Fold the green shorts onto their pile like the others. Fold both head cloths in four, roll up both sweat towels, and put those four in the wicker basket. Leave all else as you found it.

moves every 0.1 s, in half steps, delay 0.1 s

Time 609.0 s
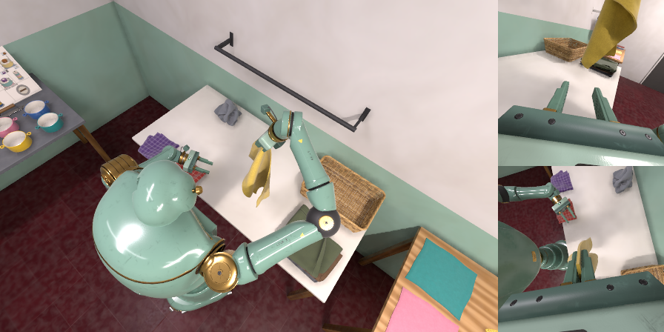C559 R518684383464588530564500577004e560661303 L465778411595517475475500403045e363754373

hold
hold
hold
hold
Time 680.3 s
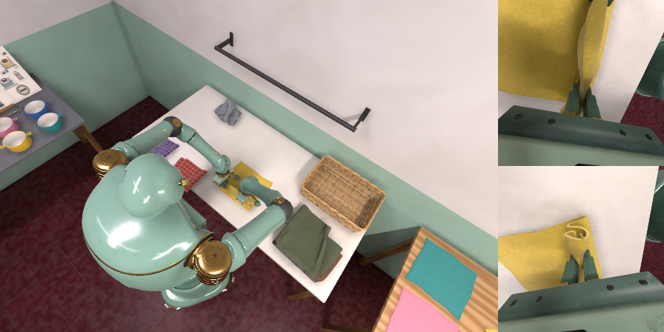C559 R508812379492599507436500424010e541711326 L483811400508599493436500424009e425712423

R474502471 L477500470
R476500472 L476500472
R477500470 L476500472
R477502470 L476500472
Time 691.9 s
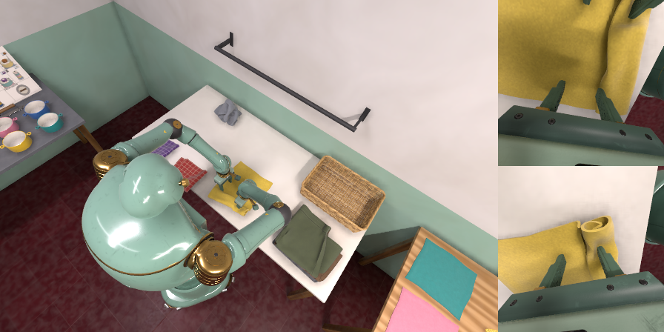C559 R507817377492599506436500423059e540715326 L486813403508599493436500424058e426713421

R488504487
R492504489
R493502492 L498498499
R496496496 L498494499
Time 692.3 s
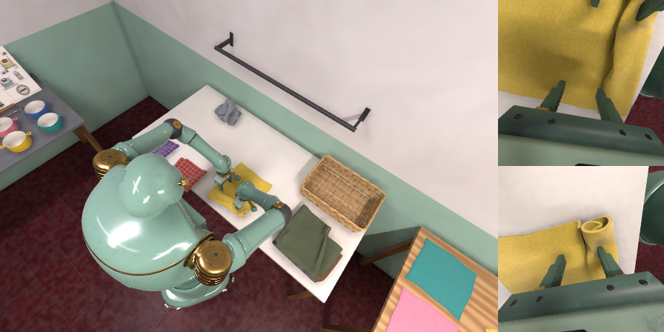C559 R505817375492599506436500423059e540715326 L486813403508599493435500424058e426713421

R497488496 L500490500
R499478497 L498484499
R498470499 L498478499
R498466499 L498476499
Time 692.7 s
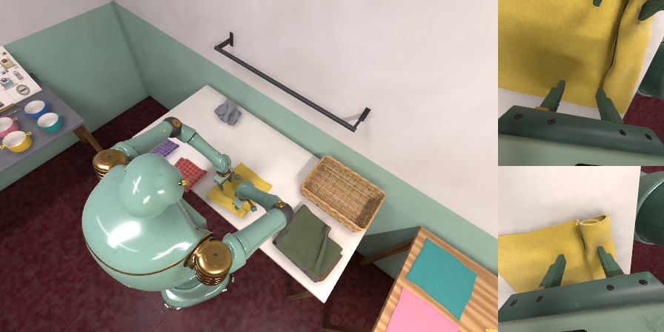C559 R505813375492599506436500423060e542712325 L485810402508599493436500424058e426711423

R498468499 L499478497
R498474499 L499482497
R498480499 L500486500
hold
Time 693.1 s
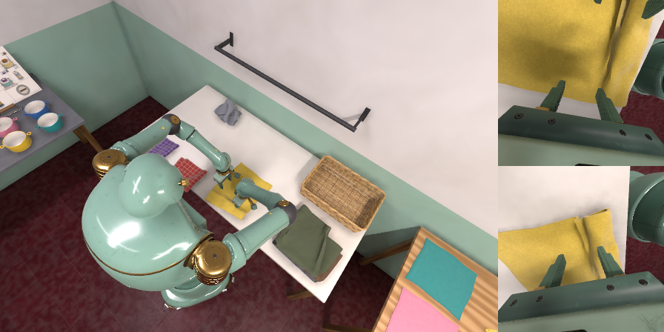C559 R505807375492599507436500423060e543708325 L485806402508599494436500424058e425708424

R500496500
hold
hold
R500500500502498501500 L498498499501500498503
L497498501499502497500
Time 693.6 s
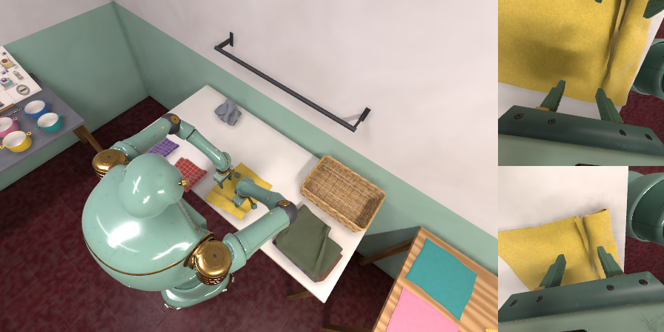C559 R505807375492599507436500423060e544708325 L485806402508599494436500424058e425708424

R501498498504496500500 L496498503500506496500
R503496499508492502500 L498498504501508494500
R504494502510490503500 L498498504500510491500
R505494503513488502503 L497498505500512487500
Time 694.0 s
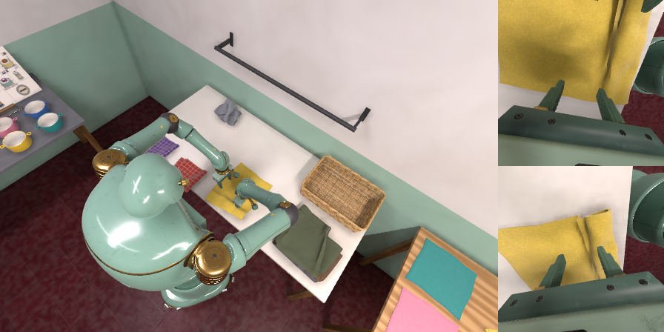C559 R505806375491599510439502421060e545708323 L485805403511599493433503426061e423708425

R504494504517486502500 L498496508501514485500
R504492506519484503500 L500494509502516483503
R506488505521480504500 L502492510504518479500
R507486508523480503503 L502490510505520478503
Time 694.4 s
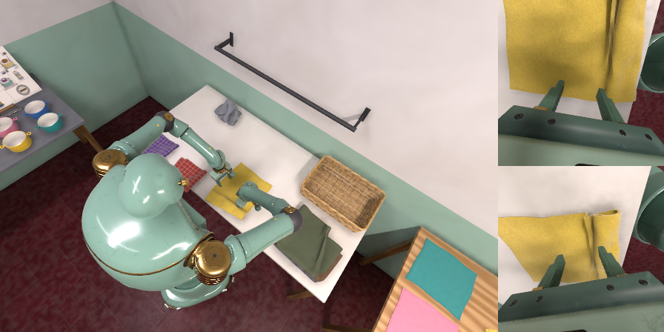C559 R507805376487597522449512415063e549708316 L485805405523597492425513435064e415709428

R504484509526480502500 L500490509505520476500
R507484508527480500500 L501488507505520476500
R506484505525480499500 L501486507505520476500
R505482507526480497500 L503486508508518475503
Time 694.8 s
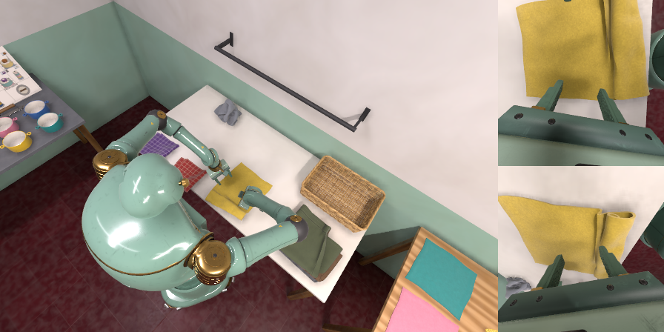C559 R508801378481591538462529412066e553709308 L485802407539592492419529449065e406710430

R506480510529482497500 L503486508510518476500
R507480508527482496504 L501486507510520476500
R506480505525480495500 L503484508510520476500
R506478505526480493500 L502482505512518477503
